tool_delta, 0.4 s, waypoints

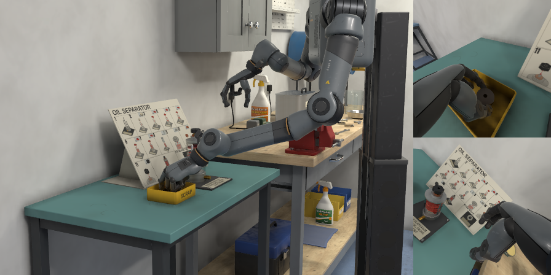R 112 235 2069, 0 100 1, -95 -1 31, 57, tips 17 10 124, 27 84 125, 6 83 125, -13 41 67. L -111 474 1731, -21 86 46, 86 -6 50, 21, tips 17 -21 123, 26 -72 125, 6 -45 63, -14 -43 56. Base. Camera 502, 0 17 98, 100 0 0

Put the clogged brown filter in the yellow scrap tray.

R500500500500500500501t500500500i500500500m500500500r500500500 L499500501500500500486t501499500i500501500m500500500r500500500 B500500500
